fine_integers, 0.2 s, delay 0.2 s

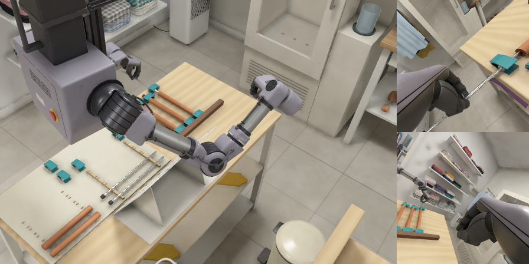R 602 -250 1143, 17 47 -87, 30 81 50, 0, tips 13 40 124, 21 50 125, 5 49 125, -12 41 60, -27 39 55. L 517 432 819, 0 0 -100, -100 -7 0, 2, tips 15 -37 124, 21 -55 125, 5 -53 125, -12 -43 56, -28 -40 51. Base. Camera -418 -1001 2231, 48 49 -73, 75 -66 5
60206,-25016,114334,5183,29044,7736,0,1325,3990,12393,2068,5022,12496,500,4935,12500,-1156,4145,6002,-2734,3862,5507,51742,43196,81908,-22993,21363,-11,237,1486,-3681,12381,2115,-5529,12512,500,-5306,12487,-1180,-4310,5562,-2772,-4008,5107,0,0,0

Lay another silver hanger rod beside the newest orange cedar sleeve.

60204,-25004,114333,5184,29043,7742,13,1348,4320,12289,2071,4869,12440,500,4797,12436,-1156,4116,5955,-2736,3860,5514,51808,42549,81905,-22992,21373,-21,0,1576,-5644,11598,2011,-4786,12216,500,-4139,11830,-1172,-4318,5564,-2754,-4018,5108,-1,-9,0
